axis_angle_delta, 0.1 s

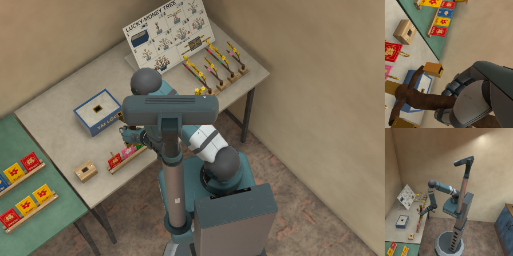R 433 250 276, 74 -11 -66, 16 99 2, 21, tips 15 28 124, 21 64 125, 4 63 125. Base. Camera -629 253 2172, 47 -11 -88, -23 -97 -1

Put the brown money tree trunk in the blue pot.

position: 0.2 0.0 -0.1; rotation: -0.28 0.93 -0.24 0.1; gripper: 0.6; thumb: 0.1 2.0 -0.6; index: -0.1 -1.4 -0.4; middle: 0.0 -0.6 -0.2
base: 3.4 0.0 1.6
